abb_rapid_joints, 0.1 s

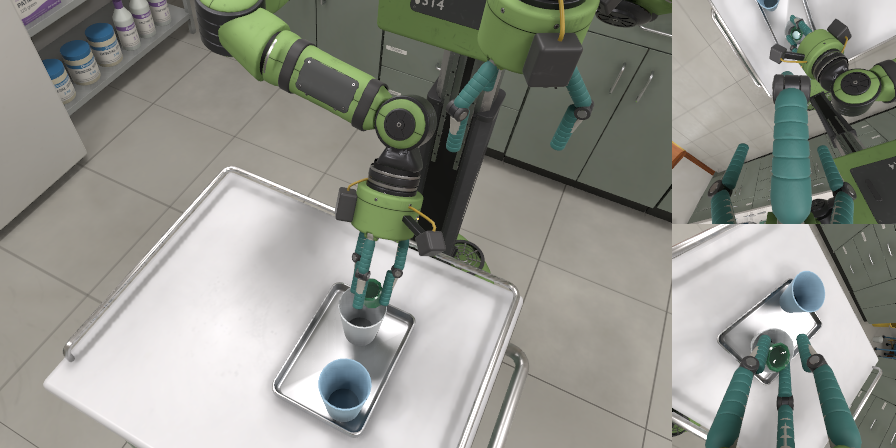R joints 87 10 -97 97 -130 77 7, 544 59 1038, 57 10 -81, 82 -9 57, 36. L joints 137 30 -112 87 129 -97 51, 455 143 1300, 0 0 -100, 0 -100 0, 102. Torso joints 826. Camera 886 184 1667, -54 -27 -80, -47 88 1
T_ROB_R: MoveAbsJ [86.5,10.2,-97.1,97.0,-130.0,76.5,7.2], vmax, fine, tool0;
T_ROB_R: g_MoveTo 35.9;
T_ROB_L: MoveAbsJ [136.8,30.3,-111.8,86.7,129.0,-97.0,51.1], vmax, fine, tool0;
T_ROB_L: g_MoveTo 102.0;
Set_torso [825.8];

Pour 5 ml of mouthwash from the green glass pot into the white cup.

T_ROB_R: MoveAbsJ [84.6,14.2,-91.2,93.1,-118.3,70.6,-0.1], vmax, fine, tool0;
T_ROB_R: g_MoveTo 34.0;
